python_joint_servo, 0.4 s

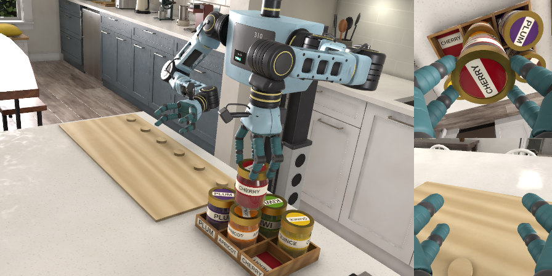R joints 19 40 -79 131 128 64 -9, 406 -14 110, 93 34 -16, 34 -94 0, 79, tips 19 -48 131, 19 48 131, -19 48 131, -19 -47 131. L joints 100 65 -93 70 -88 98 -103, 514 476 203, 0 -1 -100, -31 -95 1, 52, tips 19 34 131, 19 -34 131, -19 -34 131, -19 35 131. Torso joints 793. Base. Camera 1081 1021 576, -58 -72 -38, -80 59 9
right.servo_j([0.328, 0.702, -1.378, 2.293, 2.230, 1.111, -0.156])
right.gripper.move(0.079)
right.move_thumb(0.019, -0.048, 0.131)
right.move_index(0.019, 0.048, 0.131)
right.move_middle(-0.019, 0.048, 0.131)
right.move_ring(-0.019, -0.047, 0.131)
left.servo_j([1.749, 1.134, -1.620, 1.213, -1.528, 1.702, -1.806])
left.gripper.move(0.052)
left.move_thumb(0.019, 0.034, 0.131)
left.move_index(0.019, -0.034, 0.131)
left.move_middle(-0.019, -0.034, 0.131)
left.move_ring(-0.019, 0.035, 0.131)
torso.move(0.793)
base.move(0.000, 0.000, 0.000)

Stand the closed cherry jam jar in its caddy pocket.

right.servo_j([0.327, 0.707, -1.378, 2.295, 2.227, 1.110, -0.152])
right.move_thumb(0.019, -0.049, 0.131)
right.move_middle(-0.019, 0.049, 0.131)
right.move_ring(-0.019, -0.048, 0.131)
left.servo_j([1.741, 1.061, -1.615, 0.855, -1.580, 1.698, -1.780])
left.gripper.move(0.037)
left.move_thumb(0.019, 0.028, 0.130)
left.move_index(0.021, -0.021, 0.129)
left.move_middle(-0.017, -0.023, 0.129)
left.move_ring(-0.017, 0.023, 0.129)
